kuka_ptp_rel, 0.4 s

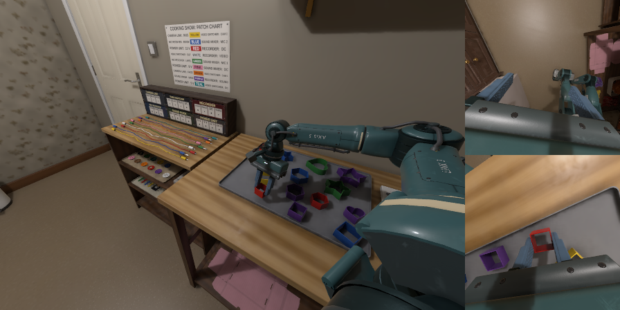R joints 90 74 -98 101 -80 79 -78, 419 -366 52, -4 21 -98, 98 21 0, 35. L joints 8 113 13 105 118 -103 19, 333 434 296, 0 0 -100, 0 -100 0, 110. Torso joints 325. Base. Head -32 33. Camera 105 -47 474, 71 -44 -55, -53 -85 0

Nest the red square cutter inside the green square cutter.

R: PTP_REL {A1 2.64, A2 13.14, A3 3.57, A4 6.62, A5 1.32, A6 7.29, A7 -6.13}
R: GRIP(26.5)
L: PTP_REL {A1 -0.09, A2 0.02, A3 0.01, A4 -0.06, A5 0.00, A6 0.03, A7 -0.05}
